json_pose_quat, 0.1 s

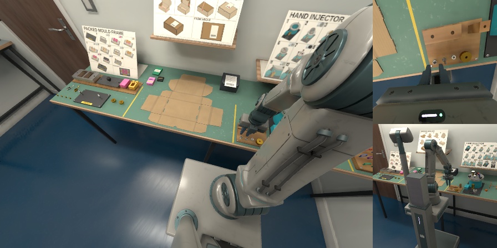R 364 -47 61, 0 0 -100, -9 -100 0, 20. Base. Camera -10 168 635, 51 14 -85, 26 -97 0
{"arm": {"position": [0.364, -0.047, 0.061], "rotation": [0.002, 0.999, -0.045, 0.002], "gripper": 0.020}, "base": [0.000, 0.000, 0.000]}

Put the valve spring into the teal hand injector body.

{"arm": {"position": [0.364, -0.047, 0.058], "rotation": [-0.001, 0.999, -0.045, 0.001]}}
